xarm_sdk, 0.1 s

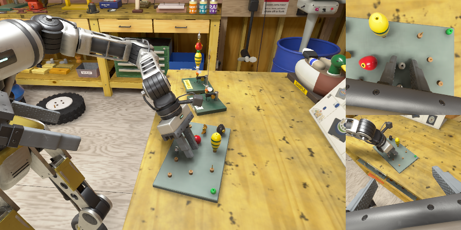R 379 -102 280, 51 64 -58, 84 -52 16, 110. L 522 171 42, 50 -5 -87, -10 -99 0, 27. Base. Camera 654 -317 505, -30 77 -56, 94 35 -1
right.set_servo_cartesian([378.6, -101.8, 279.5, 164.5, -52.9, 70.7])
right.set_gripper_position(850)
left.set_servo_cartesian([522.4, 170.8, 41.8, 179.8, -30.0, -5.7])
left.set_gripper_position(211)
base.move(0.0, 0.0, 0.0)

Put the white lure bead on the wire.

right.set_servo_cartesian([378.5, -101.8, 279.6, 164.5, -52.9, 70.7])
left.set_servo_cartesian([521.8, 170.6, 30.7, 179.9, -30.1, -5.8])
base.move(-0.1, 0.0, 0.0)
